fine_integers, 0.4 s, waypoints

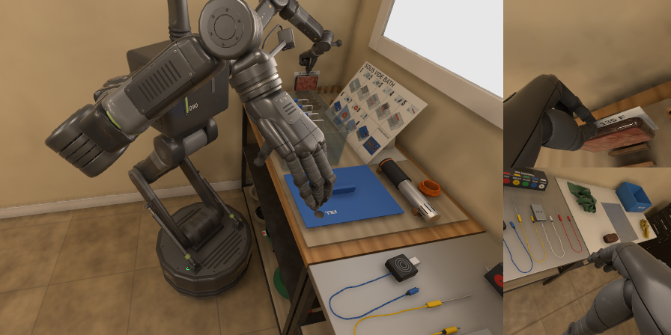R 568 -264 429, 0 0 -100, 100 0 0, 96, tips 15 -12 123, 21 106 124, 4 106 125, -13 107 122, -28 104 102. L 68 774 158, -6 4 -100, 88 -47 -7, 0, tips 14 -41 124, 17 -51 125, 7 -44 65, -9 -41 58, -21 -40 53. Base. Camera 707 -553 719, -45 60 -66, 78 62 4
56822,-26387,42850,22215,22205,-84,9600,1496,-1203,12306,2111,10564,12424,396,10633,12532,-1254,10668,12163,-2815,10436,10223,6751,77398,15841,-26433,-15801,515,0,1445,-4088,12392,1689,-5143,12550,673,-4356,6476,-945,-4081,5755,-2126,-4030,5273,0,0,0

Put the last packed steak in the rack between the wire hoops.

56823,-26408,42829,22225,22218,-84,9600,1492,-1200,12307,2112,10562,12425,393,10631,12533,-1256,10666,12164,-2816,10434,10224,11661,67799,27302,-26379,-15757,621,0,2009,-7621,10378,2433,-1499,10187,673,-4456,6276,-1045,-4181,5655,-2126,-4130,5073,10,-11,1
